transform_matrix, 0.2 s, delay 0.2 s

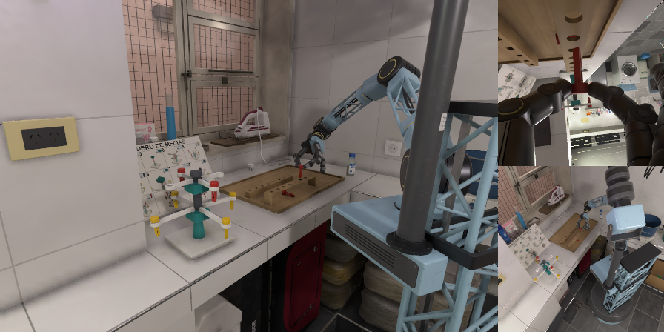R 682 24 141, -47 70 -54, -87 -48 14, 18, tips 0 -24 176, 30 94 177, 0 18 178, -30 94 177. Base. Camera -460 728 503, 90 -34 -27, -35 -94 1
matrix: 0.165 -0.865 -0.473 0.682 -0.534 -0.482 0.695 0.024 -0.829 0.138 -0.541 0.141; gripper: 0.018; thumb: 0.000 -0.024 0.176; index: 0.030 0.094 0.177; middle: 0.000 0.018 0.178; ring: -0.030 0.094 0.177
base: 0.000 0.000 0.000

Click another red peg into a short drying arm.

matrix: 0.168 -0.866 -0.471 0.682 -0.527 -0.483 0.699 0.023 -0.833 0.131 -0.538 0.137; gripper: 0.004; thumb: 0.000 -0.015 0.173; index: 0.030 0.093 0.177; middle: 0.000 0.007 0.174
